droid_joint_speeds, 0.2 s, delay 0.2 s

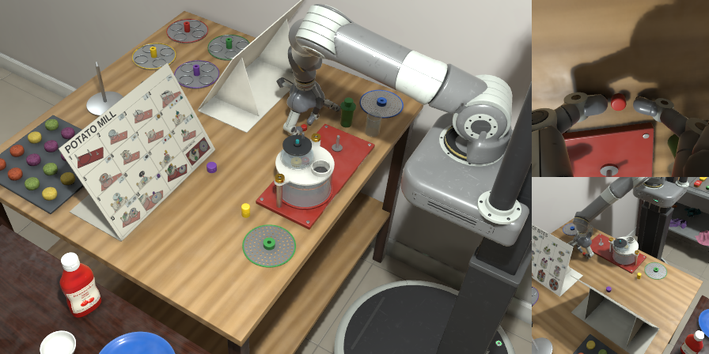R joints -17 69 -43 97 51 48 28, 591 -161 5, -1 -6 -100, -16 -99 6, 32, tips 0 -28 158, 30 124 157, 0 27 160, -30 125 157. Torso joints 894. Camera -149 1188 1373, 38 -58 -72, -84 -55 0

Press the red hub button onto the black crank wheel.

[0.00, 0.00, 0.00, 0.00, 0.00, 0.00, 0.00, 0.87, 0.000, 0.000, 0.000, 0.000, 0.000, 0.000, 0.000, -0.010, 0.000, 0.000, 0.000, 0.000, 0.000]
